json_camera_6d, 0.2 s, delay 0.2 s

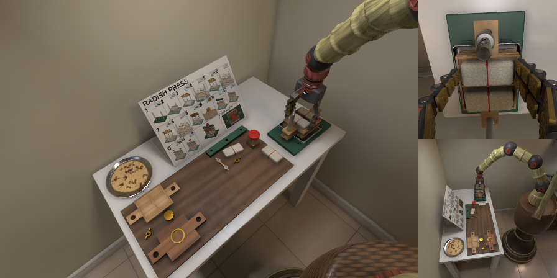R 368 -81 925, 8 62 78, -61 -59 53, 89. Camera 801, -8 -62 -78
{"arm": {"position": [0.368, -0.081, 0.925], "rotation": [-0.791, 0.517, -0.329, -0.607, -0.591, 0.531], "gripper": 0.089}}

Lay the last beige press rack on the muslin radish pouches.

{"arm": {"position": [0.365, -0.085, 0.919], "rotation": [-0.790, 0.517, -0.328, -0.607, -0.591, 0.531], "gripper": 0.092}}
